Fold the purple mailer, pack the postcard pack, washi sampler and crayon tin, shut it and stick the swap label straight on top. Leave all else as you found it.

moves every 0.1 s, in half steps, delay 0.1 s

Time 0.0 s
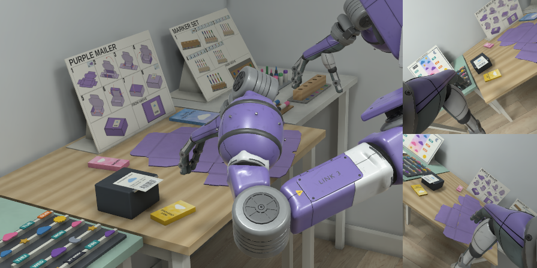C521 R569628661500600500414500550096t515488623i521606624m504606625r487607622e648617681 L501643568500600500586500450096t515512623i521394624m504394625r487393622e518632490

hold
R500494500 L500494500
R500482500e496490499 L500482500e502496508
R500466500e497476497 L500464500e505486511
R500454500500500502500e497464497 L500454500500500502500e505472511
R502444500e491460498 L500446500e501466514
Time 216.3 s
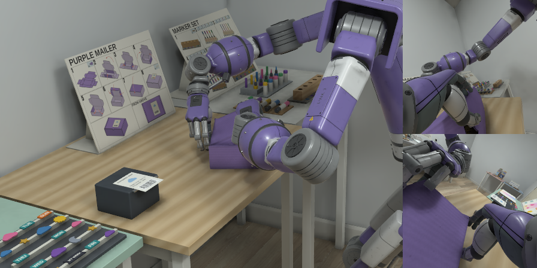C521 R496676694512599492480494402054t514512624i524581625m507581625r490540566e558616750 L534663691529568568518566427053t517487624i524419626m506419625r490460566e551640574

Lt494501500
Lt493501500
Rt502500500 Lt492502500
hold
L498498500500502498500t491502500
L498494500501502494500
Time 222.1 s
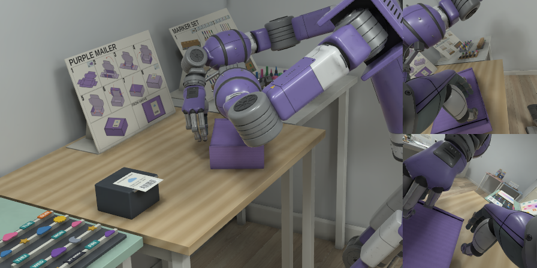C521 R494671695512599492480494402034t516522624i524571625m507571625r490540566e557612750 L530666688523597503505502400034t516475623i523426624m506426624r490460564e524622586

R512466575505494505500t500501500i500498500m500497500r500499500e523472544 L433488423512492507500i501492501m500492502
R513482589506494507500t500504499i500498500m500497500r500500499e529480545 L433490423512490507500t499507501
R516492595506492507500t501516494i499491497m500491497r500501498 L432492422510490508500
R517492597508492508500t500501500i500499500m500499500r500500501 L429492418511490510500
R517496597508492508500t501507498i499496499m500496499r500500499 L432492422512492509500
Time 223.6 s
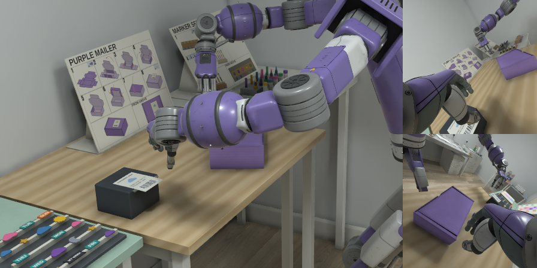C521 R501658739500600503491503400022t515529624i524565625m506565625r490541566e571603770 L470656623492592539526540412046t515484624i524423625m506423625r490460566e543604557

L453522458506494507500
L471542488503496503500
L486532501
L496510501500500500500
hold
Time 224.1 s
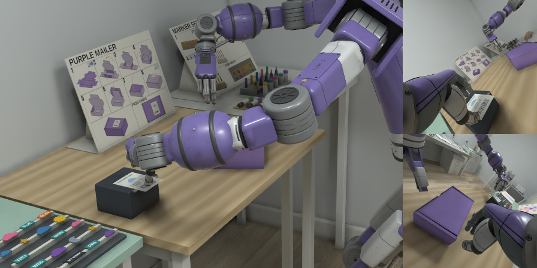C521 R501658739500600503491503400022t515529624i524565625m506565625r490541566e571603770 L459661613486588545527547416046t515484624i524423625m506423625r490460566e539612563

hold
L499516502
L499532502
L499536502
L499530502
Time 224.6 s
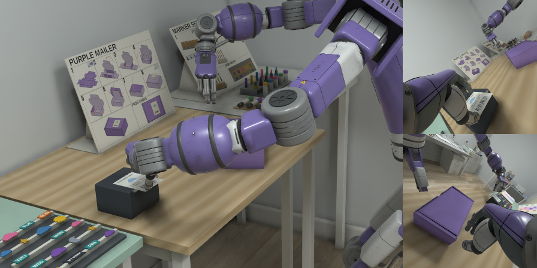C521 R501658739500600503491503400022t515529624i524565625m506565625r490541566e571603770 L459665614486588545527547416046t515484624i524423625m506423625r490460566e538614564

L499526504
L499520506
L499512502
L498504500
hold
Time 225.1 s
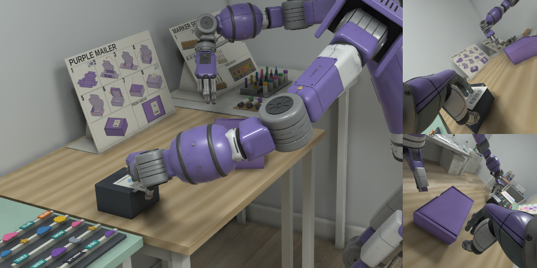C521 R501658739500600503491503400022t515529624i524565625m506565625r490541566e571603770 L458671615486588545527547416046t515484624i524423625m506423625r490460566e537617567

hold
Lt500496500i500503500m500503500
Lt500494500i500505500m500505500
Li500505500m500505500
Lt500496500i500505500m500505500
Lt500496500i500505500m500505500
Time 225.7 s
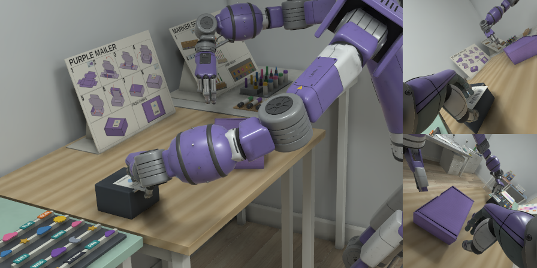C521 R501658739500600503491503400022t515529624i524565625m506565625r490541566e571603770 L458671615486588545527547416035t515478624i524428625m506428625r490460566e537617567

Lt500496500i500505500m500505500
Lt500496500i500505500m500505500
Lt500496500i500505500m500505500
Lt500496500i500505500m500505500
Lt500496500i500505500m500505500
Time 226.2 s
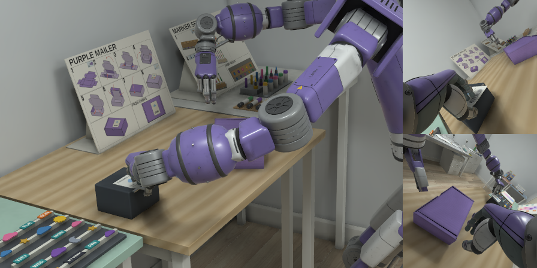C521 R501658739500600503491503400022t515529624i524565625m506565625r490541566e571603770 L458671615486588545527547416021t515472624i524436626m506436625r490460566e537617567

Lt500496500i500506500m500505500
Lt500496500i500506500m500505500
Lt500495500i500506500m500500499
Lt500498499i499502499m500502499
Lt500491497i499504498m500505498r500500499
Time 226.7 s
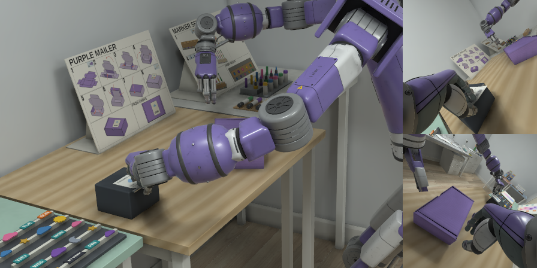C521 R501658739500600503491503400022t515529624i524565625m506565625r490541566e571603770 L458671614486588545527547416013t515469625i524443626m507439625r490460566e537617567

Lr500500497
hold
Lr500499498
hold
Lt500495499r500500499
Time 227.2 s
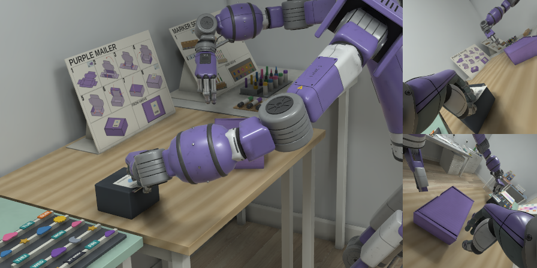C521 R501658739500600503491503400022t515529624i524565625m506565625r490541566e571603770 L458670615486588545527547416009t515466624i524444625m507440625r490459563e537617567

hold
hold
Lt500494498m499505498r500500499
Lt501493498i499504499
Lt500494499i499503499r500499499
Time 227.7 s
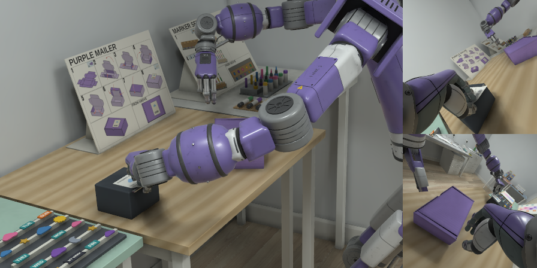C521 R501658739500600503491503400022t515529624i524565625m506565625r490541566e571603770 L458670615486588545527547416009t515466623i524444625m507440625r490459562e537617567

Lt501496499
Lt501495499
Lt501493498
Lt501492498i499504499m500506498
Lt501491497i499505498r500500499
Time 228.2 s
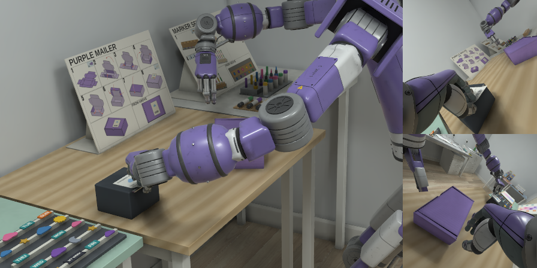C521 R501658739500600503491503400022t515529624i524565625m506565625r490541566e571603770 L458670615486588545527547416009t515466624i523444625m506440625r490458561e537617567

Lt501490497m499507497
Lt501490497i499506498r500500498
Lt501489497i499506498m499508497
Lt501488496
Lt502488496i499507497m500509496r500499499
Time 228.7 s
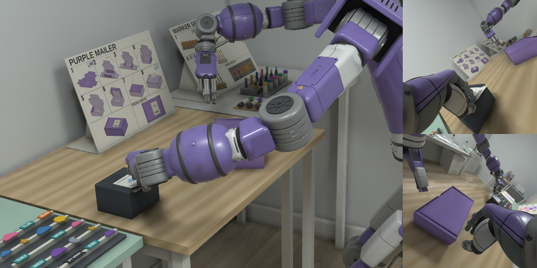C521 R501658739500600503491503400022t515529624i524565625m506565625r490541566e571603770 L458670615485588545527548416005t515463623i523445625m506440625r490458559e537617567

L500506500t502488496m500510496
L500500502t502487496i499508497r500499498
L501490504t502487495i498508497m499511495
L499484504t502490497m499510496
L499480504t503490496i499506498m499510496
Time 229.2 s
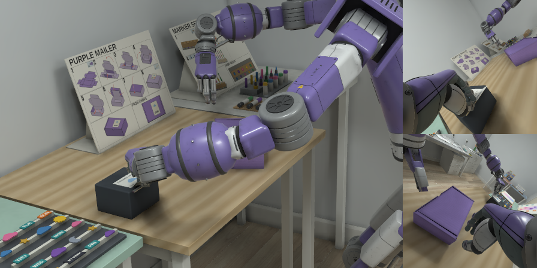C521 R501658739500600503491503400022t515529624i524565625m506565625r490541566e571603770 L458668615486588545527547416000t514458622i523448624m507443625r490457557e538617566

L497474507t503488496i499507498
L498472509t504486494m499509496
L496472511t503487495i498507497m499507497
L496474511t503487495i498509496m499507497r500500499
L497484507i498510496
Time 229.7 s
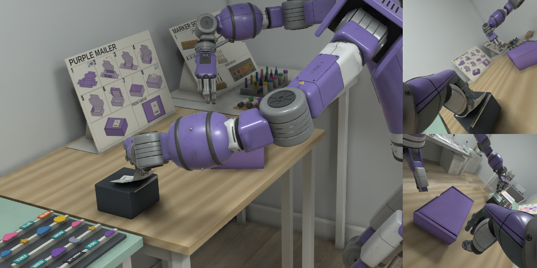C521 R501658739500600503491503400022t515529624i524565625m506565625r490541566e571603770 L457661618486588545527547416000t515457622i523448625m506446624r490457557e538614565

hold
hold
hold
L499478504t503486494m500508497
L496456509
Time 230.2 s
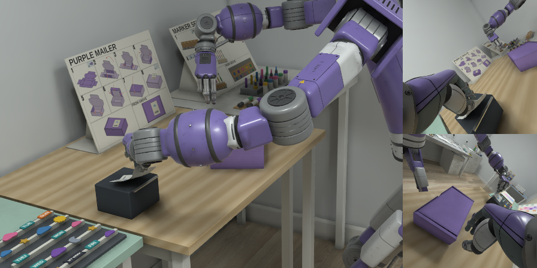C521 R501658739500600503491503400022t515529624i524565625m506565625r490541566e571603770 L457660618486588545527547416000t515457622i523448625m506446625r490457556e538613565

L495446512
L497446515
L506448523500498500500
L515452538502494500500
L529470555502490500500
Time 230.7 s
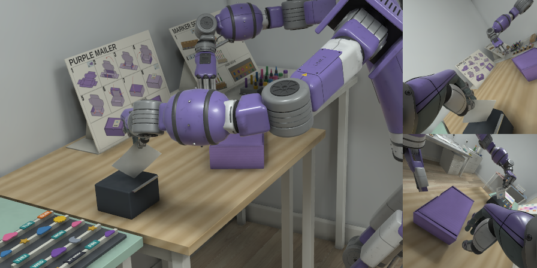C521 R501658739500600503491503400022t515529624i524565625m506565625r490541566e571603770 L457645623485588544529547416000t515457622i523448625m507446625r490457556e538608562

L545490569504488499500
L551500578505488497500
L551502578503488497500
L551502578503486497500
L551502576504486499500
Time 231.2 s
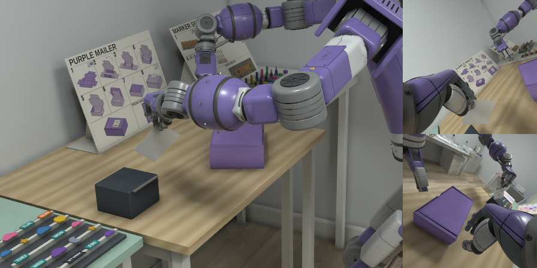C521 R501658739500600503491503400022t515529624i524565625m506565625r490541566e571603770 L470643643482588545539548421000t515457622i523448625m507446625r490457556e543603557

L544500566504490499500e490482502
L535498553504492499500
L529500545503492497500
L532502548503492497500
L535502551501492498500e495542514
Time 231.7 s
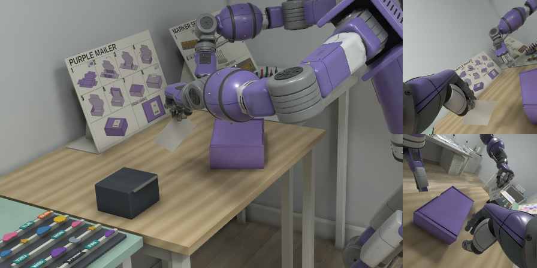C521 R501658739500600503491503400022t515529624i524565625m506565625r490541566e571603770 L480643659479587545547550427000t515457622i523448625m507446625r490457556e541600558

L536500555502490500500
L537502559504488499500
L545500569504486499500
L549500575503486497500
L551500578503486497500
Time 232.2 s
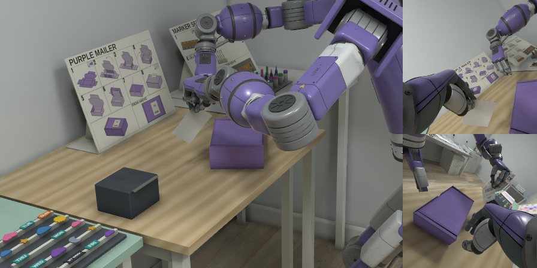C521 R501658739500600503491503400022t515529624i524565625m506565625r490541566e571603770 L492643676476586545555551433000t515457622i523448625m507446625r490457556e539616565

L552500580504486499500
L551500578504486499500
L554502580504486499500e497578601
L554502580503486497500e503568608
L551500578501486498500e512560610
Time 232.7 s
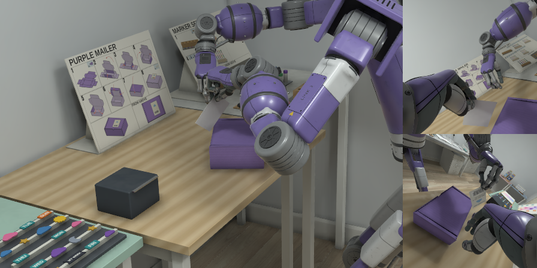C521 R501658739500600503491503400022t515529624i524565625m506565625r490541566e571603770 L506643698471585545564552444000t515457622i523448625m507446625r490457556e538640588

L552502580502486500500e521552614
L541502562502490500500t502485494i497510496m499506497e518536586
L521500528e510516541
hold
L500500498
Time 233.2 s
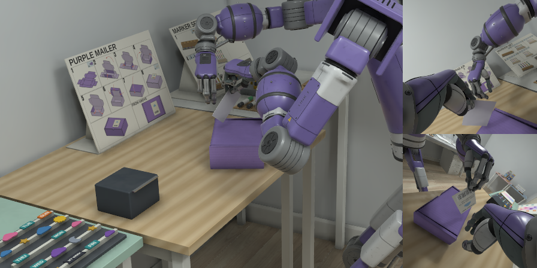C521 R501658739500600503491503400022t515529624i524565625m506565625r490541566e571603770 L516643712468584544570552450000t514457622i522448625m506446625r490457556e542651612

hold
L498504509500500500500
L497512521500496500500
L500518525500494500500
L503518520
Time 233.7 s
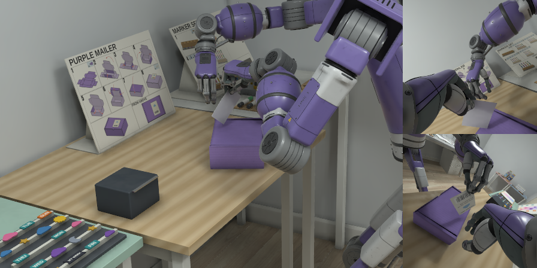C521 R501658739500600503491503400022t515529624i524565625m506565625r490541566e571603770 L515644714468584544570552451000t514457622i522448625m506446625r490457556e542652614

L508516506500498502500
R500500500 L515516492502498501500
L521518483503500503500
L522518478503500505500
L522520480505500505500
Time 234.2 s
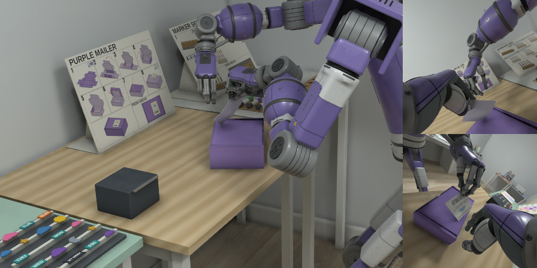C521 R501658739500600503491503400022t515529624i524565625m506565625r490541566e571603770 L518649715466583544570553453000t514457622i522448625m506446625r490457556e547655613

L521522483505500505500e521506466
L520524481505500505500
L520526481506500507500
L519528483506500507500
L517532486506500507500
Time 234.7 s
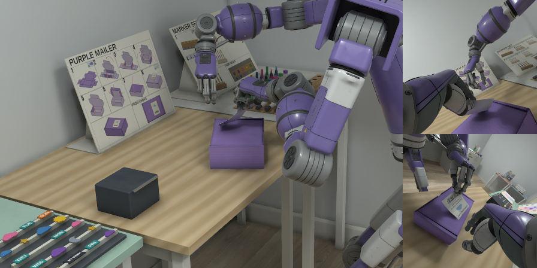C521 R501658739500600503491503400022t515529624i524565625m506565625r490541566e571603770 L524656709461578548567560457000t514457622i522448625m506446625r490457556e554657604

L512524489505500505500
L505510495
L502502500
hold
hold
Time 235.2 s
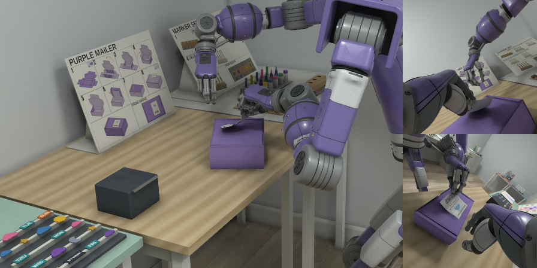C521 R501658739500600503491503400022t515529624i524565625m506565625r490541566e571603770 L526660707459576550565563458000t514457622i522448625m506446625r490457556e559658599

L499504496500500502500
L500510492503500503500
L502516491505500503500
L506520492505500505500
L508522492505500505500
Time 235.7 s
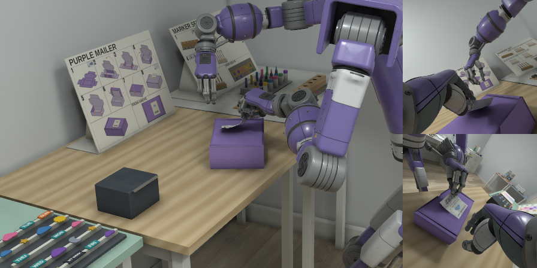C521 R501658739500600503491503400022t515529624i524565625m506565625r490541566e571603770 L527662706457574552564566460000t514457622i522448625m506446625r490457556e561658597

L508520492503500505500
L505512495
L502504500
hold
hold
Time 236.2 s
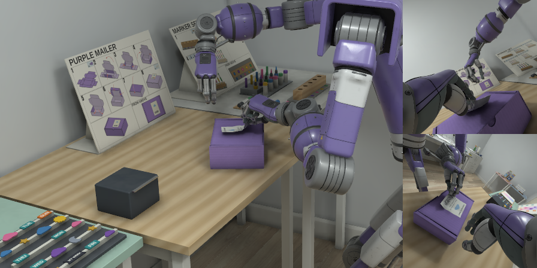C521 R501658739500600503491503400022t515529624i524565625m506565625r490541566e571603770 L528665705455571554562568461000t514457622i522448625m506446625r490457556e565658594

L495496503500504498500
L492490508500510498500e469488497
L492486508498512499500t502486494i499511495m500506497
L494488508497512497500
L497496505500510498500
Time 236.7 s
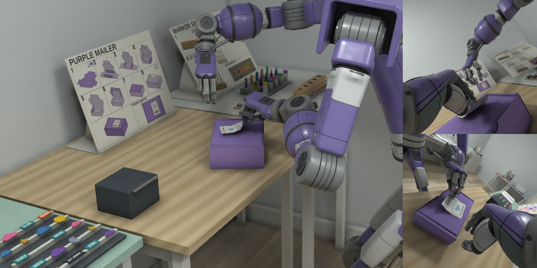C521 R501658739500600503491503400022t515529624i524565625m506565625r490541566e571603770 L527664706459572555560567457000t514457622i523448625m506446625r490457556e560656593

L500504500
L501510496502502501500
L503512495503502503500
L503510497
hold
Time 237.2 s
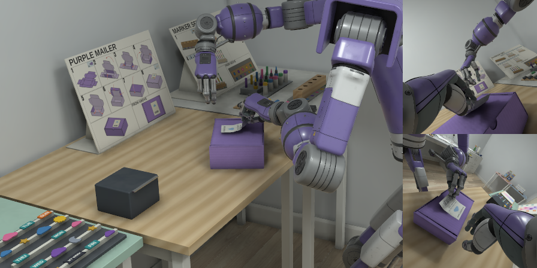C521 R501658739500600503491503400022t515529624i524565625m506565625r490541566e571603770 L527665706461572558558568455000t514457622i524449625m507445625r490457556e559655591

hold
hold
R513512468497500497500 L500500498500502500500
R528524436495500495500 L498500499500504500500
R533530422494500493500 L498500499500506500500
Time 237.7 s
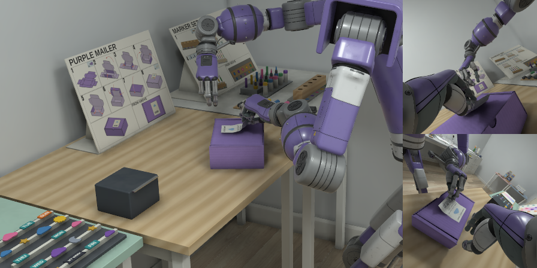C521 R503660734502600502491502400022t515529624i524565625m506565625r490541566e571604770 L527665706462571559557568454000t514457622i524449625m507445625r490457556e559655591

R530528427494500493500 L498500499500506500500
R528528434494500493500
R526530445494500493500
R516528465e499512494
R507526484
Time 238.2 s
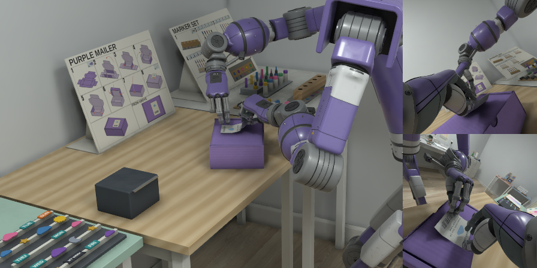C521 R510667718508600498491498400022t515529624i524565625m506565625r490541566e573610769 L527665706464571560555568452000t514457622i524449625m507445625r490457556e557653590

R501520496
R501520498
R502512500
R502512500 L500500500
Rt499500500m500501501
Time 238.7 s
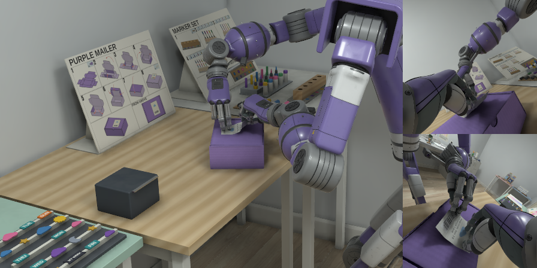C521 R511671715508600497491498400022t515528624i524565625m506565625r490541566e573612768 L527665706464571560555568452000t514457622i524449624m507445626r490457556e557653590

hold
Rt499500500 Lt502489496i498507497m499506498
Lt501496499i499502499m500502499
Lt500501500i500499500m500499500
Rm501502502 Lt500501500i500499500
Lt500502500i500498500m500498500
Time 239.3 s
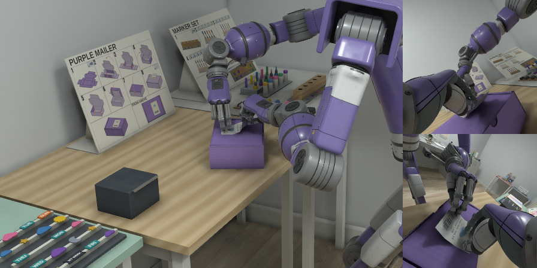C521 R511671715507600497491498400022t515528624i524565625m506564625r490541566e573612768 L527665706464571560555568452000t514458622i524448625m507444626r490457556e557653590

Lt500502500i500498500m500497500
Rm500503502 Lt500507500i500493500m500493499r500501502
Rm500504502 Lt501516501i500486500m500489499r500501505
Rt498501500 Lt501522501i500484501m500488500r500501505
Lt501521501r500501506
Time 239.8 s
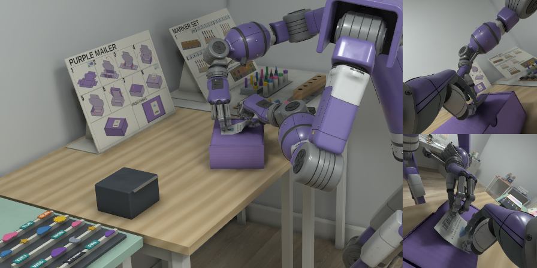C521 R511671715507600497491497400022t516528624i524565625m506564625r490541566e573612768 L527665706464571560555568452020t515470623i524437625m507434625r490458559e557653590

Rm500505502 Lt500515500r500501505
Lt500510500r500501504
Lt500505500
L505500495t500503500
Rt498500501 L506502490t500493501
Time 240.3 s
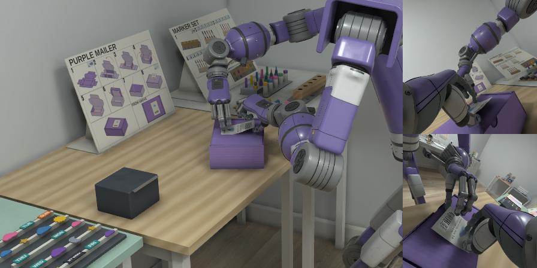C521 R511671715507600497491497400022t515529624i524565625m506565625r490541566e573612768 L527665706464571560555568452044t516488624i524429626m507428626r490460565e557653590

L505502488t500490501
Rm500505503 L507500486
Rm500505502 L508498484t499495500
Rt497499500 L509498479
Rm501505502 L509496469500504500500
